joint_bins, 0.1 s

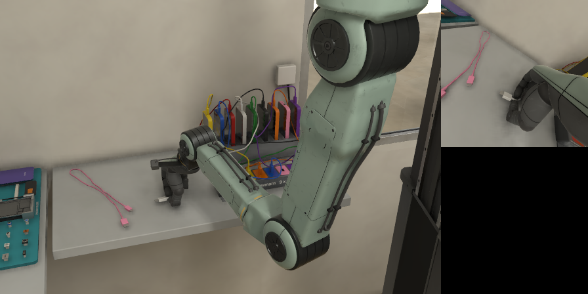R joints 57 8 98 -4 -68 18, 396 -467 847, 12 3 -99, 30 -96 0, 6, tips 22 39 128, 24 74 130, 8 53 90, -13 48 80. Torso joints 701. Camera 285 672 1612, -2 -88 -47, -100 2 -1

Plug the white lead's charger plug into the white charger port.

128 128 128 128 128 128 13 128 129 127 128 127 128 128 128 128 128 128 128 128
